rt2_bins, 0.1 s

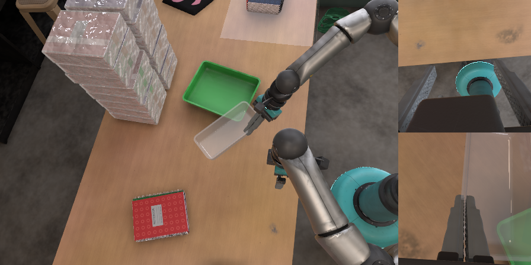R 571 -76 137, 45 41 -79, 73 -68 6, 2. L 457 72 242, 0 0 -100, 0 -100 0, 80. Camera 502 284 1070, 23 -32 -92, -96 -20 -17

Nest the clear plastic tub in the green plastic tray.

0 134 120 129 128 129 113 255 128 128 128 128 128 128 0
